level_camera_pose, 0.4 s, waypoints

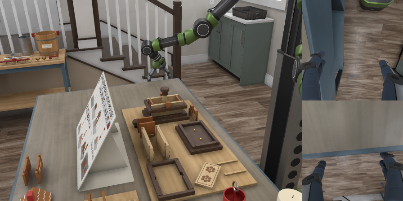R 27 713 1744, 0 100 0, -97 0 -23, 126, tips 0 -75 146, 12 74 147, -12 74 147. L 541 635 717, 0 100 0, 98 0 22, 126, tips 0 75 145, 12 -74 147, -12 -74 147. Base. Camera 699, -2 44 90, 100 4 0
R507678686500600500403500477126t500500500i500500500m500500500 L635659429500600500598500522126t500500500i500500500m500500500 B500500500

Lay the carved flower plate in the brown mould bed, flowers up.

L614658434500600500599501483126
